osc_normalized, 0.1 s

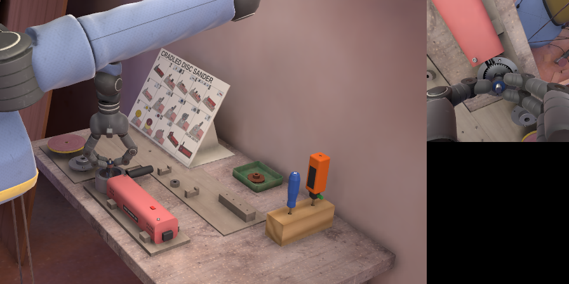R 508 21 87, 0 0 -100, -77 64 0, 17, tips 0 -21 158, 15 19 160, -15 18 160. Base. Camera -508 -1361 1026, 65 62 -45, 71 -71 5

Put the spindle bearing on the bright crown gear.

[0.001, 0.003, -0.032, 0.000, 0.000, 0.000, 0.97, 0.000, 0.000, 0.000, 0.000, 0.000, 0.000, 0.000, 0.000, 0.000, 0.000, 0.000, 0.000]
